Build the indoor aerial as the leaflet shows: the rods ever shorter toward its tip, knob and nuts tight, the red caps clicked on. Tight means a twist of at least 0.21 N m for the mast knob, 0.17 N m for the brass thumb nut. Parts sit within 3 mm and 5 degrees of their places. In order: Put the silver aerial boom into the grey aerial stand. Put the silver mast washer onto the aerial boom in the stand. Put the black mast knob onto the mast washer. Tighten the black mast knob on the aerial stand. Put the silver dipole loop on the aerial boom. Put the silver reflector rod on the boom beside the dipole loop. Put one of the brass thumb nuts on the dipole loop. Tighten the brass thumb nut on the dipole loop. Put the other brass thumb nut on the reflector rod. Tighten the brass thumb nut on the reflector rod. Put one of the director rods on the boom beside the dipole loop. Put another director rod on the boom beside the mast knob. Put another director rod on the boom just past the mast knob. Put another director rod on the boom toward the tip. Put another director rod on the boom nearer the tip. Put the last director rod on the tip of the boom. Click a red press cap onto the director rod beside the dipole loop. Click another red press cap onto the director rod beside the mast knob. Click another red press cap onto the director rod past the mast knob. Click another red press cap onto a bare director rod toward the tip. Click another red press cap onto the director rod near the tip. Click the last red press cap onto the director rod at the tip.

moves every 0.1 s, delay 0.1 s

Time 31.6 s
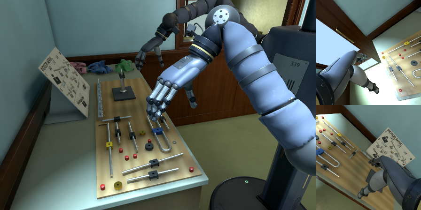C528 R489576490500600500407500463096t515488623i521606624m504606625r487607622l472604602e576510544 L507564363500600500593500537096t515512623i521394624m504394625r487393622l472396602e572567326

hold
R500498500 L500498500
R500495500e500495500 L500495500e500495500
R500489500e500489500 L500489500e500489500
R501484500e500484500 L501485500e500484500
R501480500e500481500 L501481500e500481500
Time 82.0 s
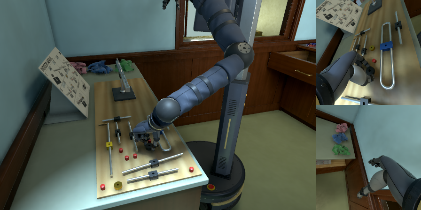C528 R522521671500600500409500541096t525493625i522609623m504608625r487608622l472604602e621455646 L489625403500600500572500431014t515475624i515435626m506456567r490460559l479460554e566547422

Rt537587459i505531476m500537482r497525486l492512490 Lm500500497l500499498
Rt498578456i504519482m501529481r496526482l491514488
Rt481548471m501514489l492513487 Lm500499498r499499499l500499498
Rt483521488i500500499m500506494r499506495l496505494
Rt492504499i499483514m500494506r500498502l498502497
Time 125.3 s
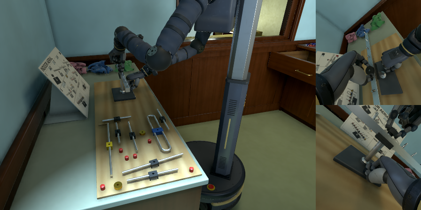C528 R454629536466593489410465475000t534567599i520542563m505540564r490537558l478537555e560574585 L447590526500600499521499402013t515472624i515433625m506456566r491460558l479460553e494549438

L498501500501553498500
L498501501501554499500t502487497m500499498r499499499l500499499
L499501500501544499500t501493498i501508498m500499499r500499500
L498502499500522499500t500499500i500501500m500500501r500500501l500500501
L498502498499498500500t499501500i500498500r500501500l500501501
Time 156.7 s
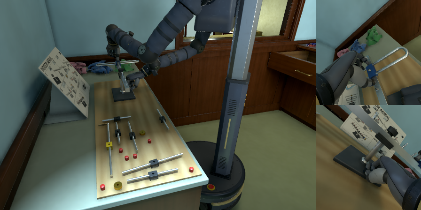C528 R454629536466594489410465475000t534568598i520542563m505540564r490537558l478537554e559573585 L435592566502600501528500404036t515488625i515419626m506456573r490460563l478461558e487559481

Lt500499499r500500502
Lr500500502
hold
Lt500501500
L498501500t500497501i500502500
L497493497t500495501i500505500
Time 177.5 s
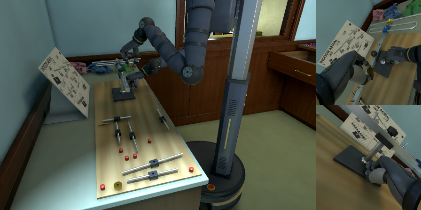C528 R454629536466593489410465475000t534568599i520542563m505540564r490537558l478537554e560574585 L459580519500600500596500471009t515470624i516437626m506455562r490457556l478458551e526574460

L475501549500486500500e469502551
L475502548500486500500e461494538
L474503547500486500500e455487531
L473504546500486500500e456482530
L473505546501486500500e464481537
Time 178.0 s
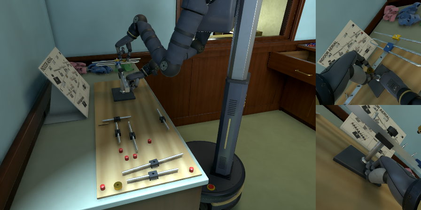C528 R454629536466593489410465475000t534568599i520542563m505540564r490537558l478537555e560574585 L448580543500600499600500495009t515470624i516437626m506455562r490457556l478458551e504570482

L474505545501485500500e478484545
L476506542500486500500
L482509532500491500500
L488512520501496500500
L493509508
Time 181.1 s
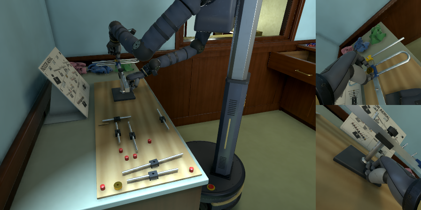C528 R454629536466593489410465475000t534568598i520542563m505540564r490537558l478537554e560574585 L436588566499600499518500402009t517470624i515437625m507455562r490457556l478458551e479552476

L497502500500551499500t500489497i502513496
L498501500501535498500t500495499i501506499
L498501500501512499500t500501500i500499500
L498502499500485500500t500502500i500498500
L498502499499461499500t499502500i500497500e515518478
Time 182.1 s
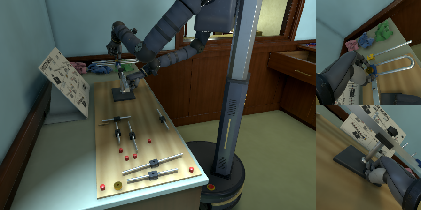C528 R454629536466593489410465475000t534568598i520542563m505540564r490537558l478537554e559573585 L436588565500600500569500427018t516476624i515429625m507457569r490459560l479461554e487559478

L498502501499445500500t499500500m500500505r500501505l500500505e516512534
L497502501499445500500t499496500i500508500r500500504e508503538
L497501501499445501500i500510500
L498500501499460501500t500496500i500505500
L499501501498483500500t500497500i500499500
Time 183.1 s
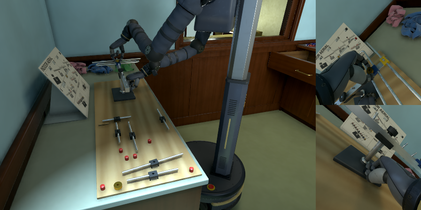C528 R454629536466593489410464475000t534568598i520542563m505540564r490537558l478537554e560574585 L436588566500600499598500482009t517470624i516436625m507457572r490459565l479461558e492562492

Rt498491508 L498501499500555499500i502515495m500500497r500500497l501499497
L498501499501555499500t499485496m500500497r500500497
L498501499501555499500t499486496m500500497l501500498
L498501499501554500500m500500497r500500497l500500498
L498501499501551499500
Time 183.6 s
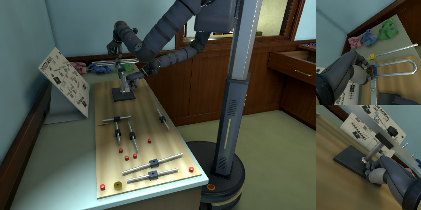C528 R454629536466593489410465475000t534568599i520542563m505540564r490537558l478537554e560574585 L436588566499600499544499410008t517470624i515437625m507456568r490459561l479460555e481554475

L498501500501550499500m500500497r500499497l500500498e477474504
L498501500501552499500
L497500500501544499500t499491498i501509498m500500499r500500499l500500499
L498500501501524499500t500499500i500502500m500500501r500501501l500500501
L498501500501499499500t500501500i500499500m500500502
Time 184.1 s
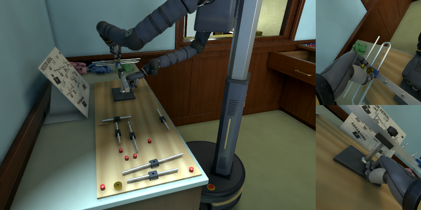C528 R454629536466593489410465475000t534568599i520542563m505540564r490537558l478537554e560573585 L436588566499600500469500405009t517471624i515436625m507457566r490459559l478460553e472543481

L498501500500473499500t500502500i500497500r500500501
L499502500500456500500t500503500i500496500e522527482
L499502500500449500500i500497500e531535492
L498501500500447500500t500502500i500498500m500500501r500500501l500500501
L497501500500447500500t499502500i500498500m500500502r500500502l501501502e525524509
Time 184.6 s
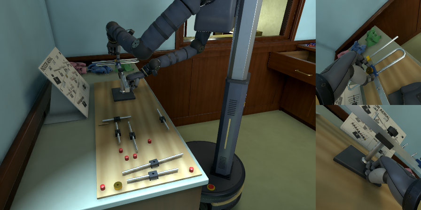C528 R454629536466593489410465475000t534568599i520542563m505540564r490537558l478537555e559573585 L436588565500600500544500410015t517474624i515432625m507456568r490459560l478460555e483555476

L498501501500446500500t499502500m499500505l501501504
L498502501499445500500t499502500m499500505r500500502e520516531
L498501501499445500500t499495500i500505500m500500505r500500504l500500503e507503532
L498501500499446500500t499495500i500505500r500500504
L497501500498451501500i500505500e507497543
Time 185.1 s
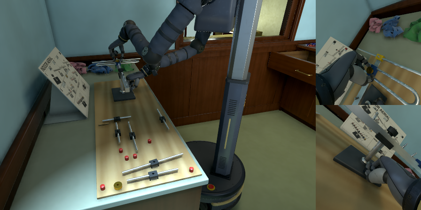C528 R454629536466593489410465475000t534568599i520542563m505540564r490537558l478537554e560573585 L436588565500600502600500500012t515472624i515434626m507457574r490460566l479461559e492562491

L499502501498470500500i500505500
Lt501495499i501506499m500500499
Lt501489497i502511496m500500497r500500497l500500497
Lt501487496i502513495l501500497
L499501500500505500500t501487496i502513496m500500497r500500497
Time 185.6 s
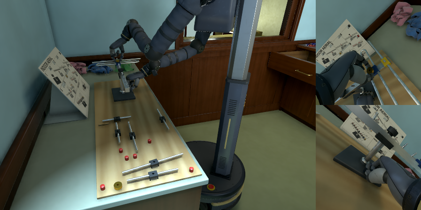C528 R454629536466593489410465475000t534568599i520542563m505540564r490537558l478537554e560573585 L436588566500600500599500517008t516470624i516436625m507457572r490460563l479461557e493561499

L498501500500525500500m500500497r500500497l501499498
L498501500500545499500t500488497m500500497l501500498
L498501500500553499500t501488497m500500497r500500497l500500498e483493454
L498501500500555500500t501486496i502515495m500500497r500500497l500500498
L498501500501555500500i502516495m500500497l500500498
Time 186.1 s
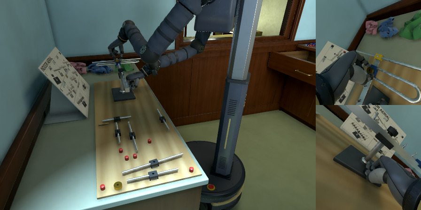C528 R454629536466593489410465475000t534568599i520542563m505540564r490537558l478537554e560574585 L436588566499600499576500435008t515469624i516436625m507456567r490460559l479460554e486558480

L498501500501554499500m500500497r500499497l500499498
L498501500501552499500m500500497l500499498
Rt499490507 L498501500501551499500
L498501500501550498500i502515495m500499498r499499499l500499499
L498501500500549498500t502487496i502514496
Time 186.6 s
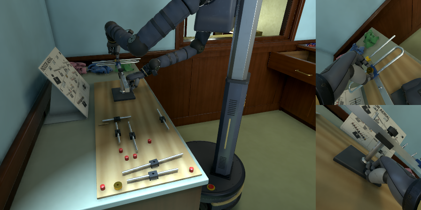C528 R454629536466593489410465475000t534567598i520542563m505540564r490537558l478537554e560574585 L436588566499600499498499400008t515470624i515436625m507456563r490459557l478459551e475546476

L498500500500535499500t501494499i501506499m500499500r500499500
Lt500501500i501500500m500501501r501501500l500501500
R502515503t498491508 L499501499500488500500t499502500i500498500
L499501499500465500500t499502500i500497500
L499501499500454500500t500503500i500496500
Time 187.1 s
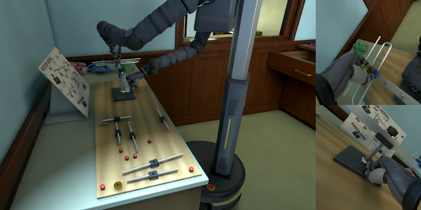C528 R454629536466593489410465475000t534567598i520542563m505540564r490537558l478537554e559574585 L436588565500600499502499400012t515472624i516433625m507457564r491459557l478460551e474545477

L498501500500451500500t500503500e517519485
L498502501500450500500
L498502501500447500500
L498501501500446501500t500501500m500500502r500500502l501500502
L498501501499445501500t500501500m500500506r499501504l501501505
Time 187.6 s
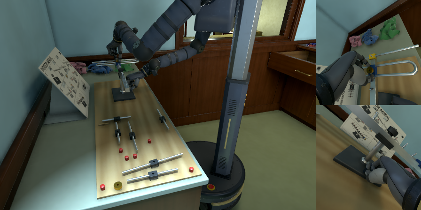C528 R454629536466593489410465475000t534567598i520542563m505540564r490537558l478537555e559573585 L436588565500600500578500438016t515475624i516431625m507457564r491459557l478460552e484556477

Rt499492508 L497502501499445500500t500495500i499505500m499500510r499500509l501501508
L498502500499445500500t500496500
L499502500499454500500t500496500i500505500
L499501500499475500500t500496500i500502500l500500501
L498502500t501497500i501505499
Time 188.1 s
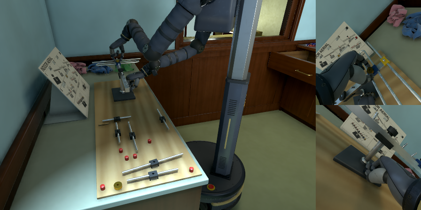C528 R454629536466593489410464475000t534568599i520542563m505540564r490537558l478537554e559574585 L436588566500600501599500517011t515471624i515434626m506457574r490460566l479461560e492560497

L498502499498499500500t501492498i501512497m500500498r500500498l500500498
Rt498491507 L498502499499508500500t502490497i502513496m500500497r500500497
L498502500500530499500t501495498i501507498m500500497l501500497e491500471
L498502500500548499500t500494498i501508497m500500497r500500497
L499502499500554499500t499492498i501509498m500500497r500500497l501500497
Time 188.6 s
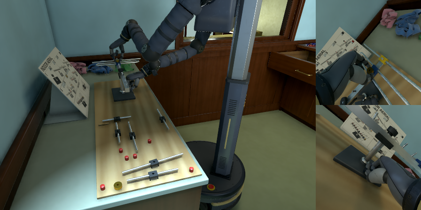C528 R454629536466593489410465475000t534568598i520542563m505540564r490537558l478537554e559574585 L435588566500600499597500478009t516470624i516436625m506457571r490460563l479461557e488560487

L499501500500555499500t499490497i501511497m500500497
L499501500501555499500t499490497i502513496m500500497r500500497l500500498
Rt499491508 L499502500501554499500t500489497i503515495m500500497l500500498
L498501500501552498500t500488497i503516495m500500497r500499497l500500498
L499501500501550498500m500500497l500499498e478474501
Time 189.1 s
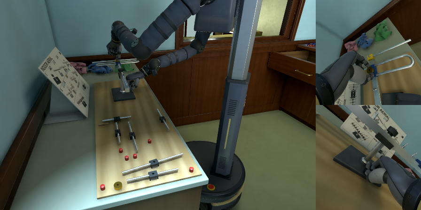C528 R454629536466593489410465475000t534568599i520542563m505540564r490537558l478537554e560574585 L436588566500600498523498403008t515469624i516436625m506456565r490459558l479460553e478550473

R502514504 L499501500501550498500i502515495r500499498
L498501499501548499500t501490497i501512496m500499499
L499501500501531499500t501496499i501505499m500500501r500500501
L499501500501509499500t500501500i501499500l500501501
R502514503 L499501499500483499500t500502500i501498500
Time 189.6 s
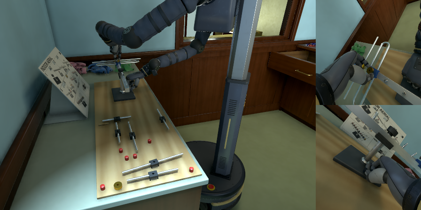C528 R454629536466594489410465475000t534568599i520542563m505540564r490537558l478537554e560573585 L436588566500600500473500404010t515471624i516435625m506456565r490459558l478460553e471542481

L499501500499460500500t500503500i500497500e518523480
L499501500500450500500t500504500i500496500e527533486
L498501500500448500500t500503500
L497501501500447501500e523524503
Rt498490508 L497501501500446501500t500501500m500500502r500501501l501500501
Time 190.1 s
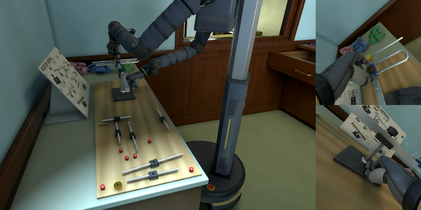C528 R454629536466594489410465475000t534567599i520542563m505540564r490537558l478537554e559573585 L436588565501600499554499416016t515475624i516431625m506456565r490459558l478461553e483555475

L498501501500445501500t500501500i499500500m500500505r500502503l501501502
L498500501499445501500t500499500i499501500m500500509r500501507l501501506e517513535
L498501501499445501500t500496500i499504500r500500507l500500506
L497501501499446501500e512501548
L499501501499462501500t500497500i500505500
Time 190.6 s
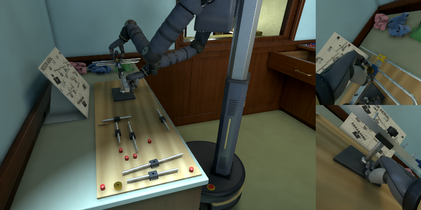C528 R454629536466594489410465475000t534567599i520542563m505540564r490537558l478537554e559573585 L436588566500600501600500510012t515472624i515433625m506457574r490460566l479461560e492561494

L499500501499484501500t500497500i500505500
L498501500499496500500i500501500
Lt501499500i501504499
Lt501494499i501508498m500500498r500499498l500500498
Rt498491507 L498501500500517499500t501490497i502512497m500500497r500500497
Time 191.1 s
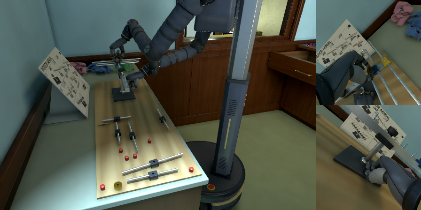C528 R454629536466594489410465475000t534567599i520542563m505540564r490537558l478537554e559573585 L436588565500600500598500517010t515471624i515435625m506457574r490460566l479461559e493561499

L498501500500539499500t501489497m500500497l501500497
L498501500500551499500t501488496i502512496m500500497r500500497e485496454
L499501500500554499500i502513496m500500497r500500497l501499497
L499501500501555499500t500487496i502515495m500500497r500500497
L499501501501555499500m500500497r500500497l500500498
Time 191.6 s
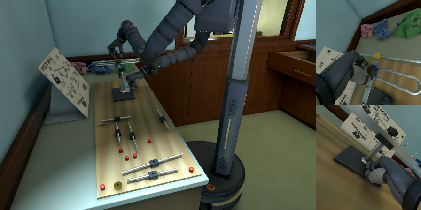C528 R454629536466594489410465475000t534567599i520542563m505540564r490537558l478537555e560573585 L436588565500600498575499433008t515469624i515436625m507456569r491460561l479460555e485557478

L499501500501553499500m500500497r500500497l500500498
Rt499491508 L499501500501551498500m500500497l500500498
L499501500501551498500t502488496m500500497r499499498l500499498
L498501500501551499500
L499500500501542499500t501493498i501508498r500500499
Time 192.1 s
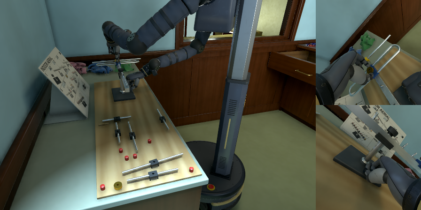C528 R454629536466594489410465475000t534567599i520542563m505540564r490537558l478537554e560573585 L435588566499600499478499402009t515470623i515436625m507456564r490459558l479459552e474545478

L499500500501522498500t500499500i500501500m500500501r501501501l500501501
L499501500500497499500t500501500i500498500m500500502e499499497
Rt498491507 L499501500499471500500t500502500i500497500e508511480
L498501499499455500500t500503500i500496500
L498501499500451500500t500503500i500496500e517519481
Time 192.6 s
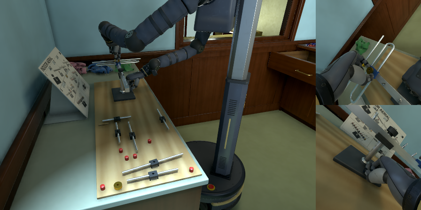C528 R454629536466594489410465475000t534567599i520542563m505540564r490537558l478537554e559574585 L436588565501600499506498400013t514472624i515433625m507456566r491460559l479460553e475547475

L498501501500450501500
L498501502500448501500
L498501501500447501500t500501500m500500503r500500502l500500502
L498501500500445501500t501502500m500500505l500500503
L498501501499445501500t501497501i500504500m499500508r499499507l500500506
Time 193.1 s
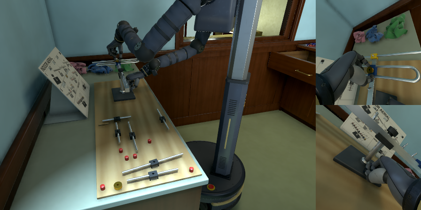C528 R454629536466594489410465475000t534567599i520542563m505540564r490537558l478537554e559573585 L436588565501600500587500450017t514475624i515430625m507456569r491460560l478461555e486558480

L498502501499445500500i500505500
L498502501499449500500i500505500
L499501500498468500500t500495500i500505500r500500501
L499501500t500497499i500503499m501500500
L498502499499498500500t501491498i501509498m500500498r500500498l501500499
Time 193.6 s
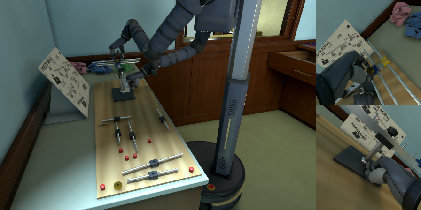C528 R454629536466594489410465475000t534567599i520542563m505540564r490537558l478537554e559573585 L436588566500600500598500517011t515471625i515434626m506456574r490460566l478461559e492560498

L498501499500504500500t502486496i502514496m500500497r500500497l501500497
L498501500500523499500t501484495i502515495m500500497r500500497
L498502500500543499500t501484495i502516495m500500497r500500497l501500497e487498460
L498501500500553500500m500500497r500500497
L498501499500555499500m500500497r500500497l500500498
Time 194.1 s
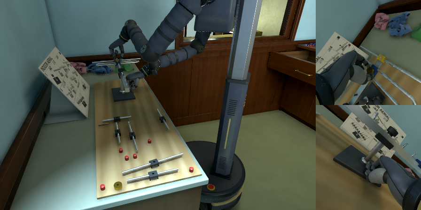C528 R454629536466594489410465475000t534567599i520542563m505540564r490537558l478537554e559574585 L436588566500600499593499464008t516470624i515436625m506456570r490460561l479460556e487559484

L499501500501555499500m500500497r500500497l500500498
L499501500501555499500
L498501500501553499500m500500497r500499497l500499498
L498501500501551498500
Rt499492508 L498501500501550498500t499485496m500500497l500499498e480477510
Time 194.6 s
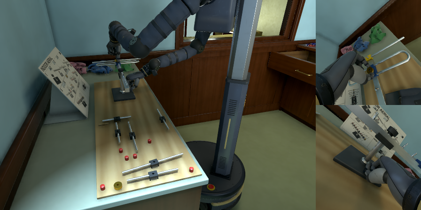C528 R454629536466594489410465475000t534567599i520542563m505540564r490537558l478537554e560574585 L436588565500600498510498400008t516469624i515436625m506456565r490459557l479459552e476548474

L498501500501549499500t499486496i502515495
L499500500501537499500t500493498i501507498m500500499
Rt499491507 L499500500501517499500t501500500i500499500m500500502l500500501
Rt498491507 L498501500501491499500t500502500i500498500m500500502r500500501
L498501500500467499500t500502500i500497500
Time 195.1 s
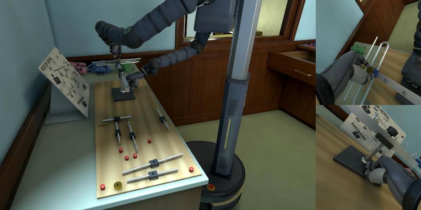C528 R454629536466594489410465475000t534567599i520542563m505540564r490537558l478537554e560574585 L435588565500600499482499402012t516471624i515434625m507456566r491459557l478459552e472543480

L499501500499454500500t500503500i500496500e515518477
L499501500500452500500t500504500i500496500m500500502r500500502l500500502
L498501501500452500500t500504500m500502504r500500504l500500503
L498502501500451501500t499503500i500499500m500500506r500501503l501502505
Rt499490508 L498502501500449501500m500500506
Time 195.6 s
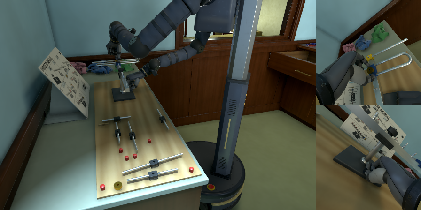C528 R454629536466594489410465475000t534567599i520542563m505540564r490537558l478537554e559574585 L436588565501600500560499420017t516476624i515429625m507457570r491459561l478460556e480552473

L498501501499447500500m500499504r499500502l501501503
L498501501499445500500t500495500i500504500r499500505l500500502
L498501501499445501500i500505500
L499502500498449500500t500495500i500505500l500500501
L499502500498468500500t500499500i500505500
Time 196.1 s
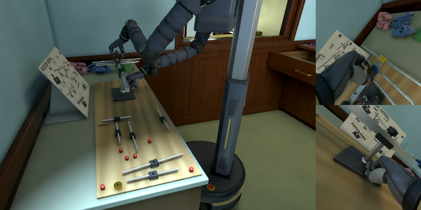C528 R454629536466594489410465475000t534567599i520542563m505540564r490537558l478537554e559574585 L435588565501600501600499508012t515472624i515434626m507457574r490460566l479461559e489560494

Lt500498499i500502499
R502515503t498490508 Lt501493498i501507498m500500499r500500498l500500499
Lt501487496i502512496m500500497r500500497l501500497
L499501500500504500500t501485496i502514496
L498501500500523499500m500500497r500500497l501499497
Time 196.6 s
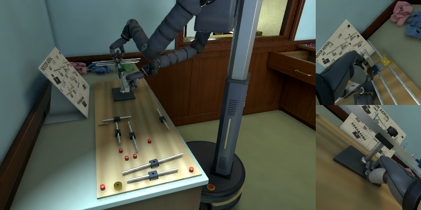C528 R454629536466593489410465475000t534567599i520542563m505540564r490537558l478537554e559574585 L436588566500600499599500510008t516469624i515436625m507456571r490460563l479461557e490560496

L498501500500543499500i502514496m500500497r500500497
L498501500501553499500m500500497l500500498e485492454
L498501500501555499500m500500497r500500497l500500498
L498501500501555499500
L499501500501554499500m500500497r500499497l500499498
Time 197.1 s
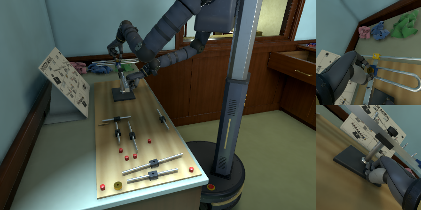C528 R454629536466593489410465475000t534567599i520542563m505540564r490537558l478537554e559573585 L436588566500600498563499422008t516469624i515436625m507456567r490460559l478460554e482554476

L498501500501552499500
L498501500501549499500m500500497r500499498l500499498
L498501500501548498500e482478509
L498501500501547498500
L498501500501538499500t500493498i501508498m500499500
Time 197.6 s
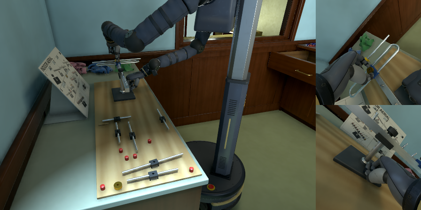C528 R454629536466593489410465475000t534567599i520542563m505540564r490537558l478537554e559574585 L435588566500600499484499401008t515469624i515436625m507456563r490459557l478459552e472543477

Rt499489508 L499501500501520499500t500499500i500501500m500500501l500500501
L499501500500497499500t500501500i500499500
L499502499500474500500t500502500i500497500
Rt498490508 L499502499500459500500t500503500i500496500
L498501500500455500500t500503500
